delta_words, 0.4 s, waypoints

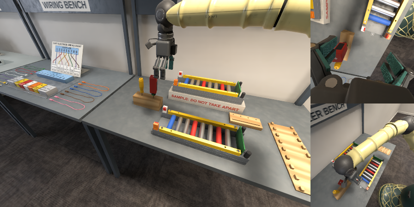R 42 252 571, 0 100 -1, -38 0 -93, 112. Base. Camera 542, 0 61 80, 100 0 0

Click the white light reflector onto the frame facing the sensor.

R right 1 up 2 near 2 tipaway 0 B500500500
